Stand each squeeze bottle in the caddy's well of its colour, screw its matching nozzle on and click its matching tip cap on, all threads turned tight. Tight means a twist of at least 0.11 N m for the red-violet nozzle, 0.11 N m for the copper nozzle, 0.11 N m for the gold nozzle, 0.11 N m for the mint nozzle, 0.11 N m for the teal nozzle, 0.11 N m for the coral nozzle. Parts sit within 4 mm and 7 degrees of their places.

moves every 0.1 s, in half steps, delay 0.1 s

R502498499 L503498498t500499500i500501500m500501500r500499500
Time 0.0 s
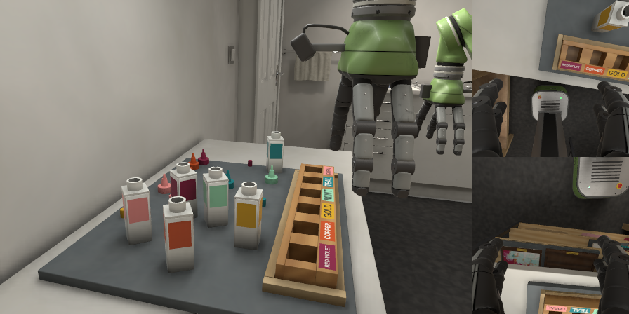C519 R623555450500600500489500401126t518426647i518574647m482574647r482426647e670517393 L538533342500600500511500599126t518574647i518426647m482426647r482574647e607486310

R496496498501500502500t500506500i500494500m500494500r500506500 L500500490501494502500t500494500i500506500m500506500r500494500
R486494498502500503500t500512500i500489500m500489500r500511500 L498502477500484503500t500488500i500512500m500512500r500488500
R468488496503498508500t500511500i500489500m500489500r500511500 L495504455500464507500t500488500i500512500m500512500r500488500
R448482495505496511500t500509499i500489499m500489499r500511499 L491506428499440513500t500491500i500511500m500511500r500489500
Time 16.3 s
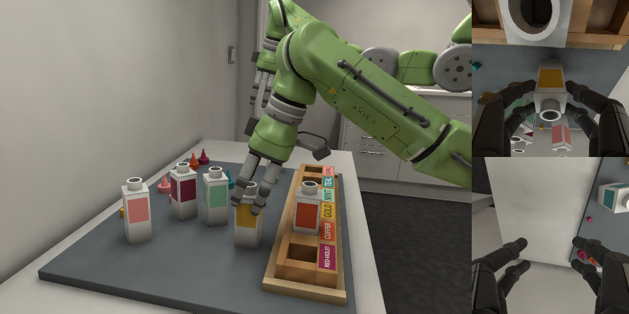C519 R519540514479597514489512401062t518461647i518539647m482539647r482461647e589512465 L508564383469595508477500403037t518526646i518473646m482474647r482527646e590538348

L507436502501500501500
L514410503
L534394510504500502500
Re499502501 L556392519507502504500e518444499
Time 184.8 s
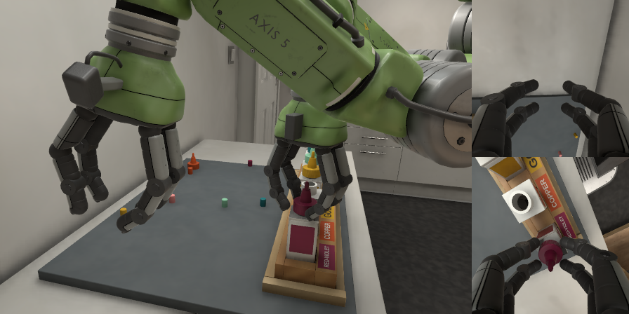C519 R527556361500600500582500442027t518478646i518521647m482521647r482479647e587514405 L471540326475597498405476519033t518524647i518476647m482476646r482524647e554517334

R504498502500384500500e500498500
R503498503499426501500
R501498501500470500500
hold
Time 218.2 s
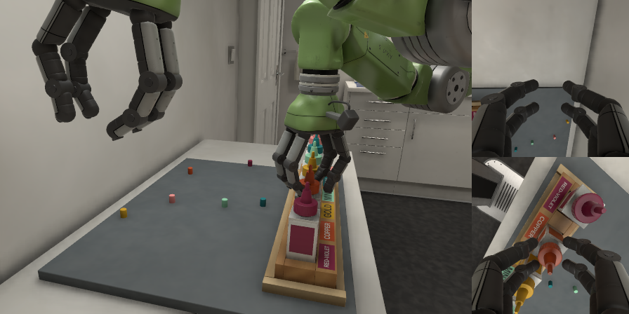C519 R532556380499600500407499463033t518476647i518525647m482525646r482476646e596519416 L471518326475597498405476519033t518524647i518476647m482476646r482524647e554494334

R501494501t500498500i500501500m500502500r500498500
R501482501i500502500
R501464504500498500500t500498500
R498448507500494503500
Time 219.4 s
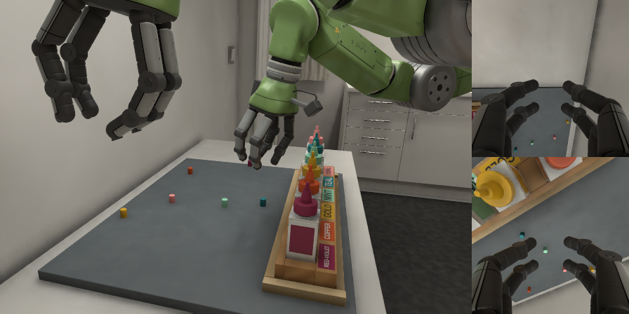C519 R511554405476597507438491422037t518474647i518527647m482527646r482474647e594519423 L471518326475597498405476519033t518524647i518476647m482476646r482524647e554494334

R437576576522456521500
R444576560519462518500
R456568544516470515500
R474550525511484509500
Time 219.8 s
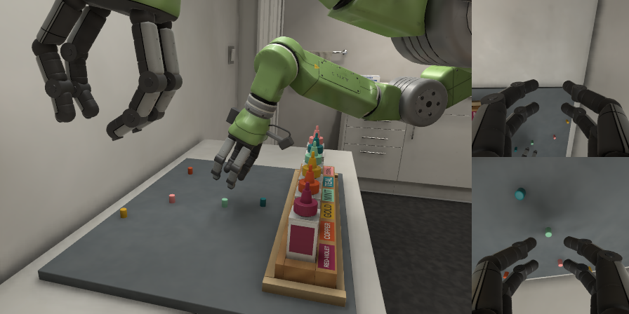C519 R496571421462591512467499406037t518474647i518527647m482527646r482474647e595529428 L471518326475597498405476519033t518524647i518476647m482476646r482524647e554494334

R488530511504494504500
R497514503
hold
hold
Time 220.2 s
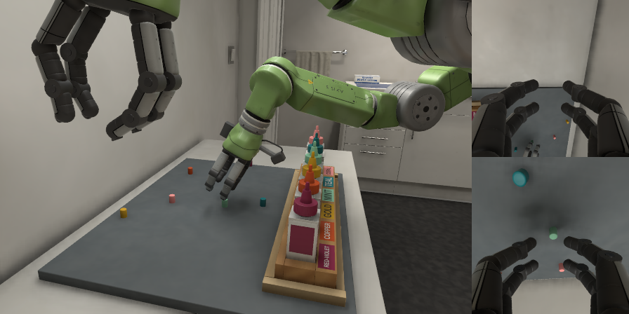C519 R494575422460591513469500405037t518474647i518527647m482527646r482474647e595530429 L471518326475597498405476519033t518524647i518476647m482476646r482524647e554494334

hold
R497510500499498501500t500504500i500495500m500497500r500504500
R494520497t500509500i500490500m500491500r500509500
R494526497501498501500t500512500i500487500m500489500r500512500
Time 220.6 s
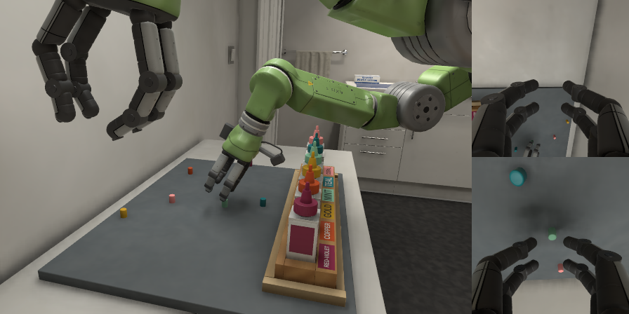C519 R493577422459591512470499405030t518477647i518523647m482524646r482477647e594531429 L471518326475597498405476519033t518524647i518476647m482476646r482524647e554494334

R496522498501498501500t500512500i500487500m500489500r500512500
R499514501t500505500i500494499m500490500r500505500
R501506501t500504500i500495499m500495500r500505500
Rt500501500i500497499m500499500r500501500
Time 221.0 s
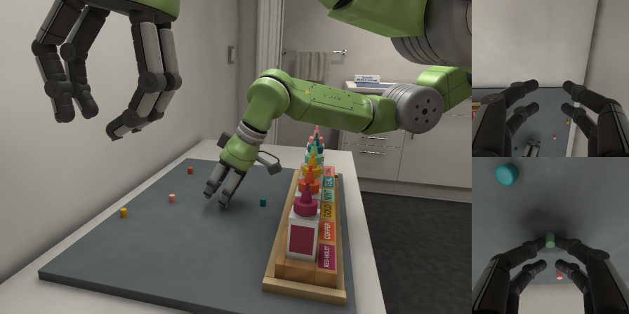C519 R492581421459590512471500404011t518487647i518514647m482513647r482486647e594532428 L471518326475597498405476519033t518524647i518476647m482476646r482524647e554494334

Rt500505498i500493498m500497498r500506498
Rt500508496i500488495m500492496r500510495
Rt500510495i500485494m500489495r500512494
Rr500509496
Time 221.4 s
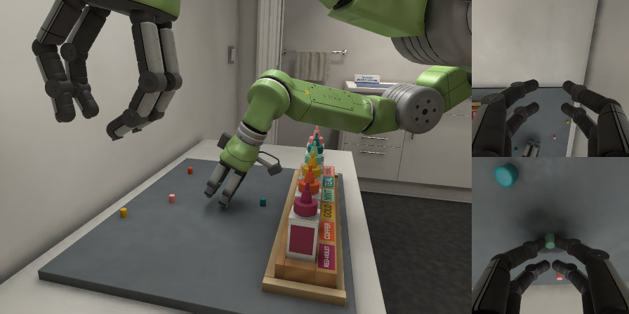C519 R492581421459590512471500404008t518488646i518512646m482507644r482494643e594532428 L471518326475597498405476519033t518524647i518476647m482476646r482524647e554494334

hold
R503496503
R503484503
R506470500
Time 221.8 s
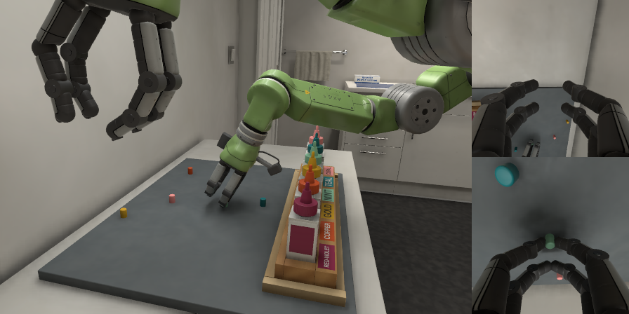C519 R492580421459590512471500404008t518488646i518512646m482507644r482495643e594532428 L471518326475597498405476519033t518524647i518476647m482476646r482524647e554494334

R518446499
R535424500
R554406499500498500500
R571402500
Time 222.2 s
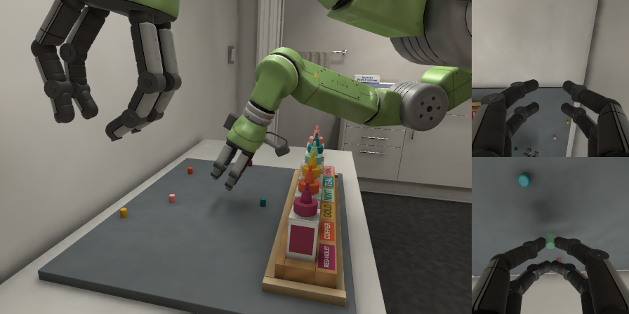C519 R499566421458590512471499404008t518488646i518512646m482507644r482495643e598530429 L471518326476597498405476519033t518524647i518476647m482476646r482524647e554494334

R584404499499498499500
R589408499499498499500
R596414498
R599422498501498499500
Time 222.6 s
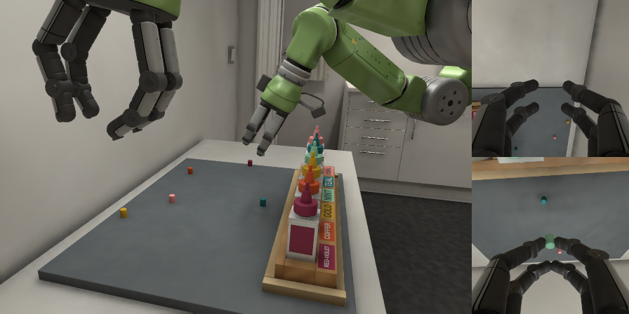C519 R514549421458590511473499404008t518488646i518512646m482507644r482495643e606527430 L471518326475597498405476519033t518524647i518476647m482476646r482524647e554494334

R599434498
R595452496500498497500
R578480498e556488513
R558504501e548498513
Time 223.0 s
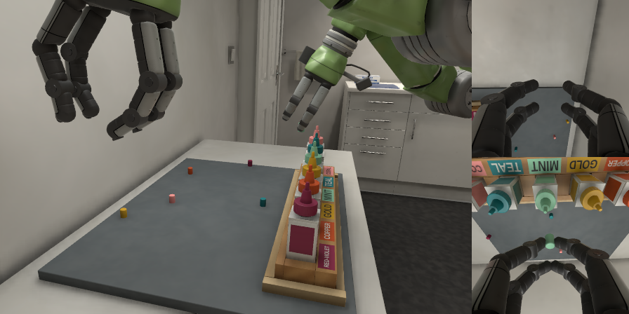C519 R534536420457590510474499403008t518488646i518512646m482507644r482495643e619524432 L471518326476597498405476519033t518524647i518476647m482476646r482524647e554494334

R533520500e531506510
R513524499
R503516500
hold
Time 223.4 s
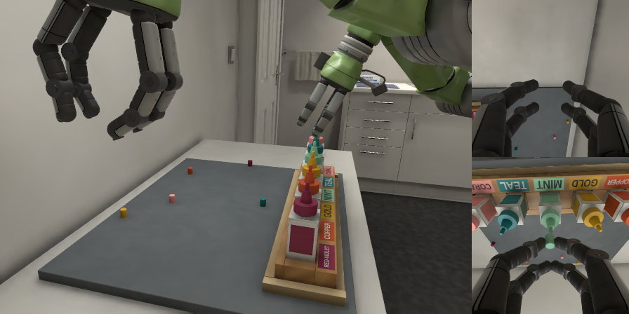C519 R539540419458590510474499403008t518488646i518512646m482507644r482495643e627525434 L471518326475597498405476519033t518524647i518476647m482476646r482524647e554494334

hold
hold
R503502500499500501500
R500506500
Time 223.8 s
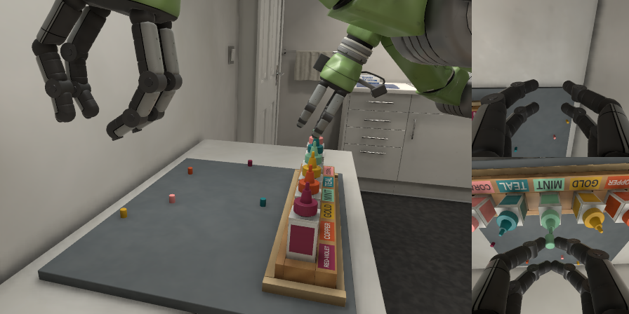C519 R539541419458590510474499403008t518488646i518512646m482507644r482495643e627525434 L471518326475597498405476519033t518524647i518476647m482476646r482524647e554494334

R500510500499498501500
R500512500
R503512500
R503512500
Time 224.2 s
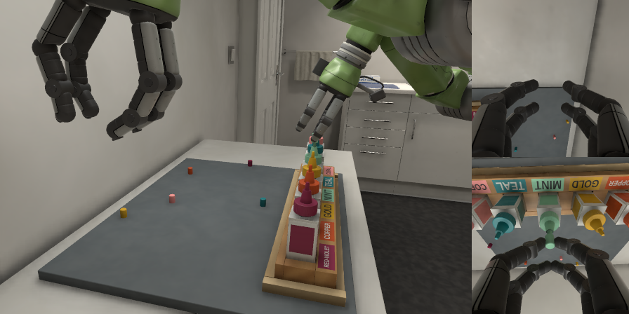C519 R539543419458590509475498403008t518488646i518512646m482507644r482495643e628527435 L471518326475597498405476519033t518524647i518476647m482476646r482524647e554494334

R503510500
R503508500
hold
R501502501
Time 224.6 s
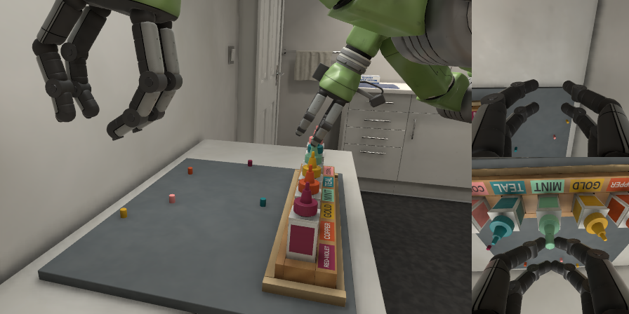C519 R539545419458590509475498403008t518488646i518512646m482507644r482495643e628528435 L471518326475597498405476519033t518524647i518476647m482476646r482524647e554494334

hold
hold
Rt500507497i500490496m500496498r500504498
R503500500500498500500t500502499i500496499m500499499r500501499
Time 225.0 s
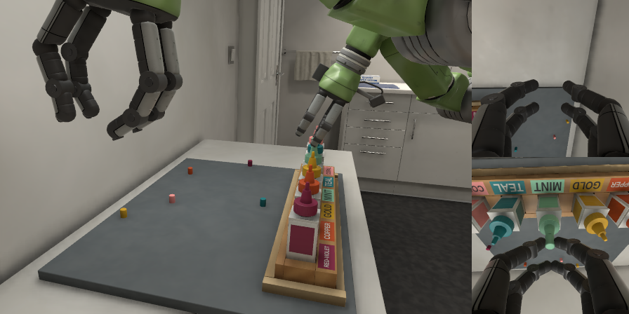C519 R539545419458590509475498403008t518488646i518512646m482507644r482495643e628528435 L471518326475597498405476519033t518524647i518476647m482476646r482524647e554494334

Rt500499500i500501500m500501500r500499500
R501500501500496500500t500499500m500501500r500499500
Rt500498500i500502500m500502500r500498500
R503500500499496501500t500498500i500502500m500502500r500497500
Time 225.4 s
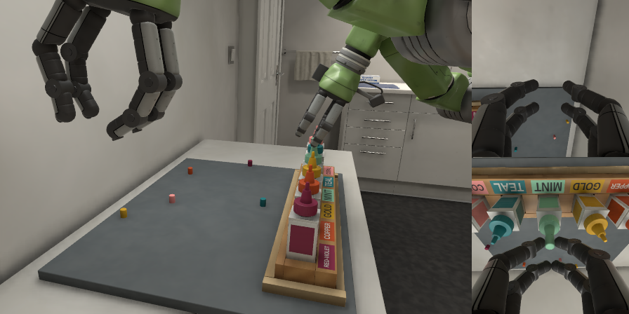C519 R539545419458590508477498403012t518486646i518514647m482509644r482493644e628528435 L471518326475597498405476519033t518524647i518476647m482476646r482524647e554494334

R503500500499496501500t500494500i500507500m500506501r500492501
R504496502500496500500t500489500i500512500m500514502r500485502
R504486502m500515502r500485502
R504476502r500488502
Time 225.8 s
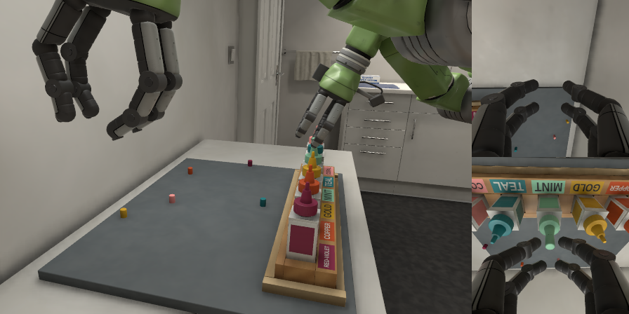C519 R539545419457590507480498402027t518478646i518521647m482517645r482483645e629528435 L471518326475597498405476519033t518524647i518476647m482476646r482524647e554494334

R500468511m500507501
R493468528500500497500r500496501
R481480559499500496500
R470498585499500493500
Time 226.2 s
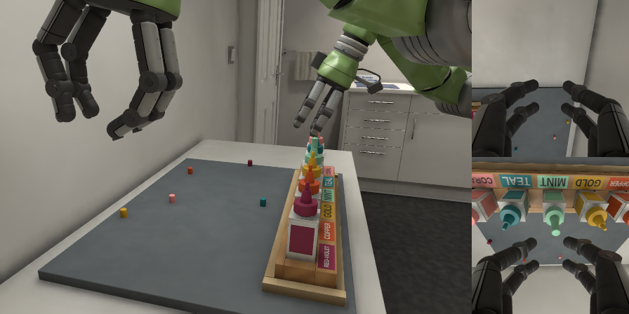C519 R537539425459591507480498402036t518474646i518526647m482526646r482474647e625524434 L471518326475597498405476519033t518524647i518476647m482476646r482524647e554494334

R463516601500502492500
R458528607499502490500
R457536609499502490500
R457540609499500490500
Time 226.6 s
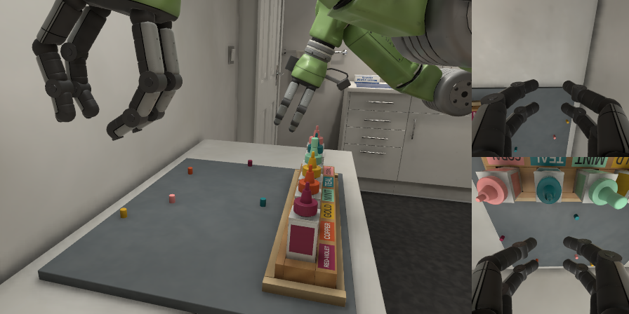C519 R529543444465594506479498402036t518474646i518526647m482526646r482474647e619524436 L471518326475597498405476519033t518524647i518476647m482476646r482524647e554494334

R458546607500500492500e447498531
R458550605500502492500e449496534
R460556600500502492500
R458560599500502492500
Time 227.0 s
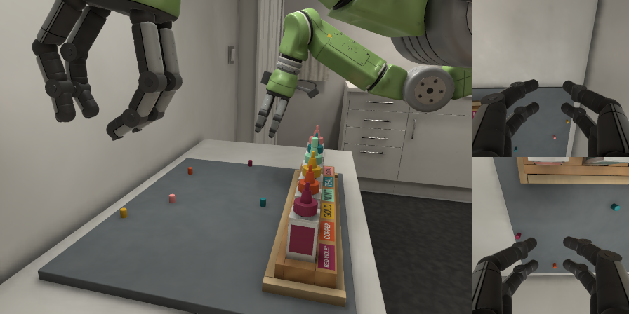C519 R520553466472596505478499402036t518474646i518526647m482526646r482474647e608523442 L471518326475597498405476519033t518524647i518476647m482476646r482524647e554494334

R460566595500502492500
R462568588499500493500
R468566571500500494500
R476560550
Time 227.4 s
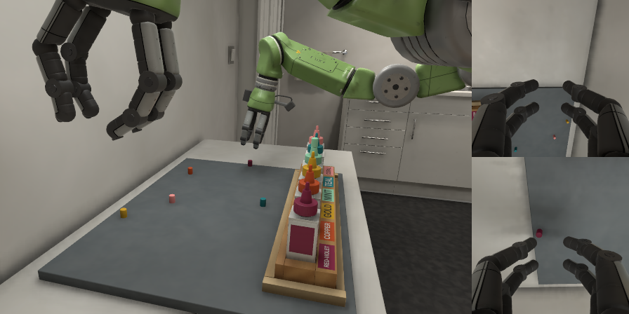C519 R512567485479598503478499402036t518474646i518526647m482526646r482474647e595522451 L471518326475597498405476519033t518524647i518476647m482476646r482524647e554494334

R485546525
R493532507501500501500
R499516499
hold
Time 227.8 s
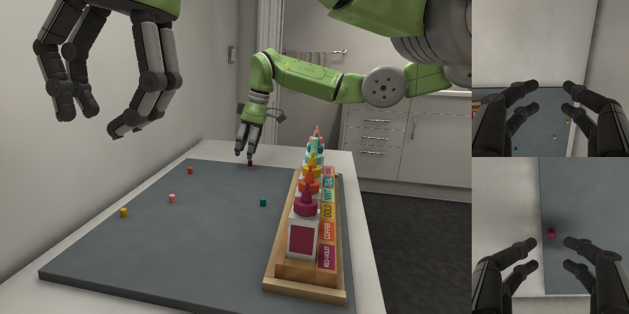C519 R509576491480598504478499402036t518474646i518526647m482526646r482474647e591523455 L471518326475597498405476519033t518524647i518476647m482476646r482524647e554494334

hold
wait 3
R501498499
hold
hold
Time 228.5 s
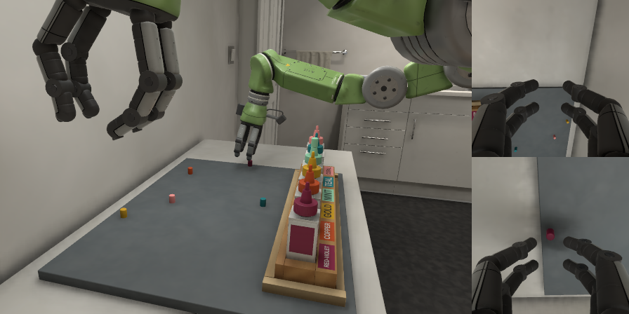C519 R508576490480598504478499402036t518474646i518526647m482526646r482474647e591523455 L471518326475597498405476519033t518524647i518476647m482476646r482524647e554494334

R501500499
hold
hold
R503510500t500505500i500494500m500495500r500506500
R501520499t500510500i500489500m500489500r500511500
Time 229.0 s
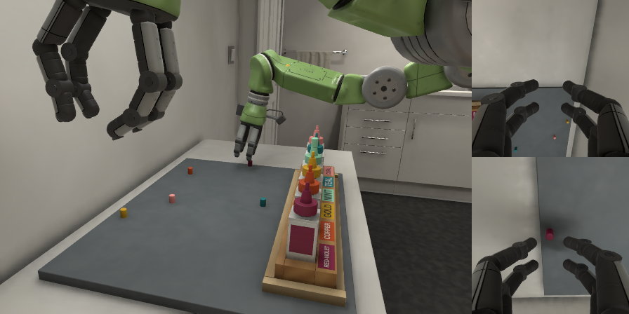C519 R508577490480598504478499402036t518474646i518526647m482526646r482474647e591524455 L471518326475597498405476519033t518524647i518476647m482476646r482524647e554494334

R500526500t500511500i500488500m500488500r500512500
R500522500t500511500i500489500m500488500r500511500
R501516499t500503499i500495498m500496498r500505498
R503506500t500501500i500498500m500499500r500502500
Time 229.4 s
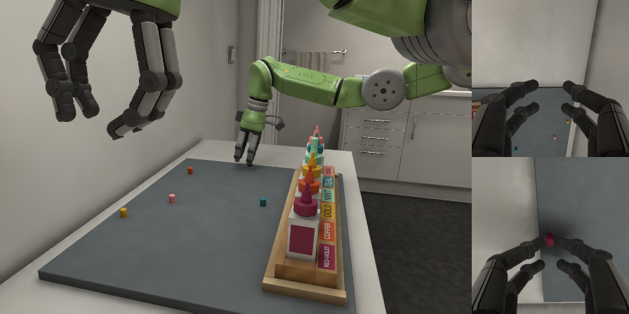C519 R508582490480598504478499402011t518487646i518514647m482514647r482486647e591525455 L471518326475597498405476519033t518524647i518476647m482476646r482524647e554494334

R503502500t500501500i500498500m500499500r500501500
Rt500505499i500493499m500494499r500506499
Rt500508497i500488496m500488496r500511496
Rt500509496i500486494m500487495r500513495
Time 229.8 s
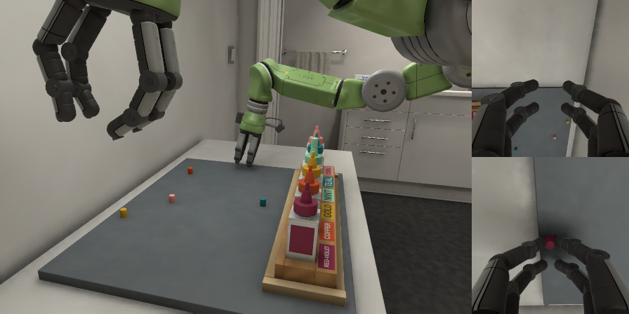C519 R508582490480598504478499402010t518487646i518513647m482512646r482488646e591525455 L471518326475597498405476519033t518524647i518476647m482476646r482524647e554494334

Rm500491496r500509496
Rt500509497
R503496500
R503484500
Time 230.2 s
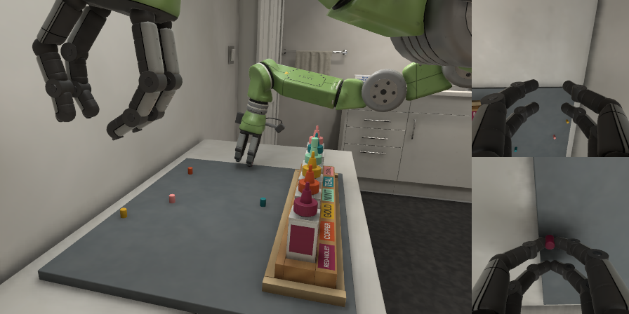C519 R508582490480598504478499402008t518488646i518512646m482506644r482494644e591525455 L471518326475597498405476519033t518524647i518476647m482476646r482524647e554494334

R503472494
R505456476
R506446451
R510438423
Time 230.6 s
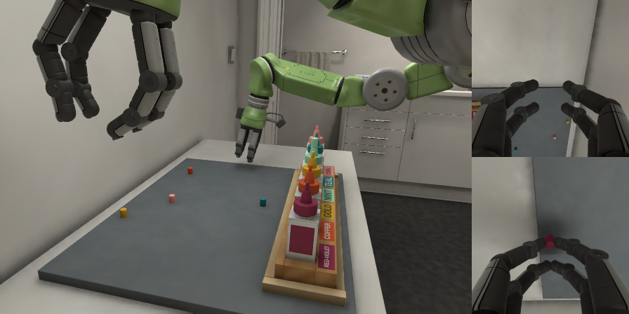C519 R508577488480598504478499402008t518488646i518512646m482506644r482494644e591524454 L471518326475597498405476519033t518524647i518476647m482476646r482524647e554494334

R513436400499502499500
R517438386
R517444383
R515448382
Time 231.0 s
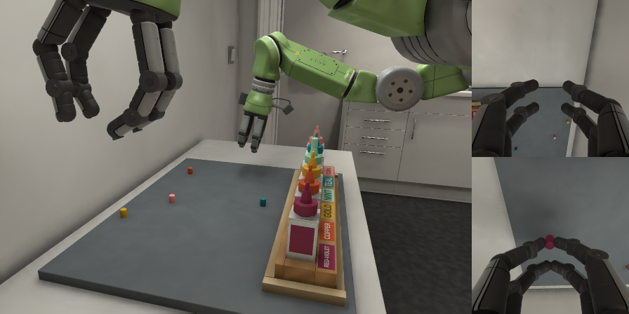C519 R511564469480598504477499403008t518488646i518512646m482506644r482494644e595523446 L471518326475597498405476519033t518524647i518476647m482476646r482524647e554494334

R514450380
R516454379
R517456380
R517458377497502500500
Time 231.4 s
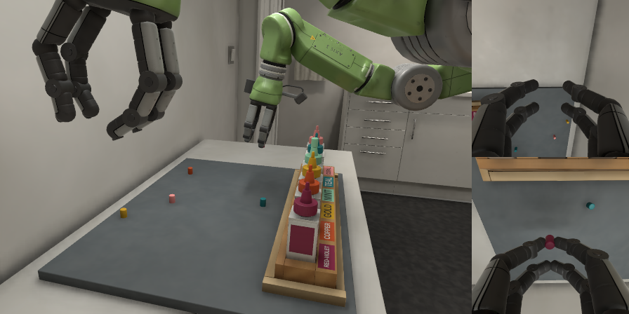C519 R514553441480598504477500403008t518488646i518512646m482506644r482494644e598520436 L471518326475597498405476519033t518524647i518476647m482476646r482524647e554494334

R517460377
R516462376
R516462376
R517466377
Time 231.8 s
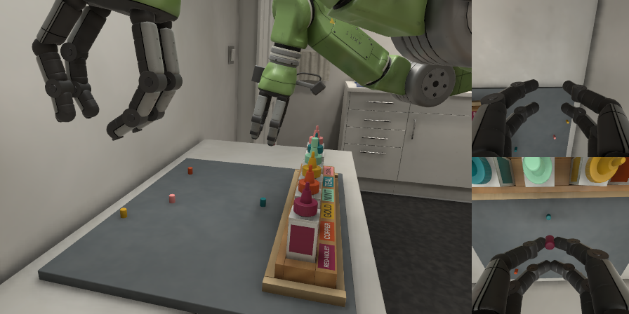C519 R516546418480598504476499403008t518488646i518511646m482506644r482494644e598518429 L471518326475597498405476519033t518524647i518476647m482476646r482524647e554494334

R517468377
R518474376497502500500
R518478376
R517482377
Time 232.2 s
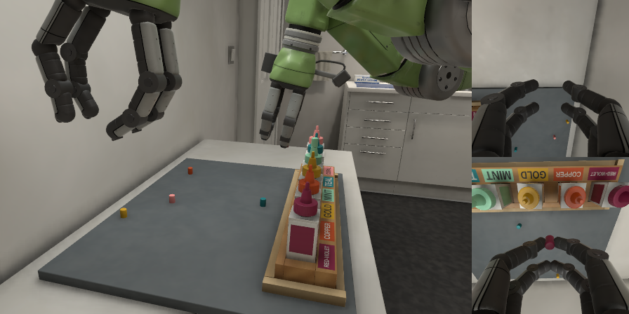C519 R519539392480598504475499403008t518488646i518511646m482506644r482494644e595513419 L471518326475597498405476519033t518524647i518476647m482476646r482524647e554494334

R515488384
R515500404
R512512431
R507520463
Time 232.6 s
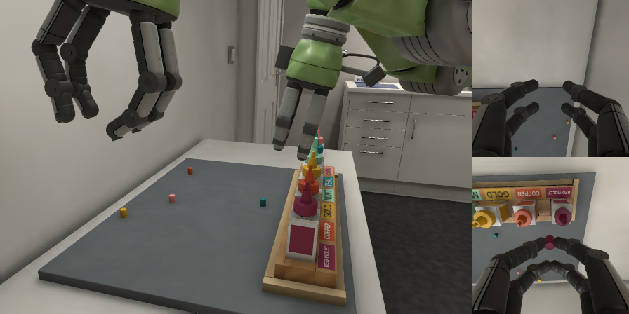C519 R522537368480598504475499403008t518488646i518511646m482506644r482494644e591510406 L471518326475597498405476519033t518524647i518476647m482476646r482524647e554494334

R503520489
R504514502
R503504503499500501500
R503500503
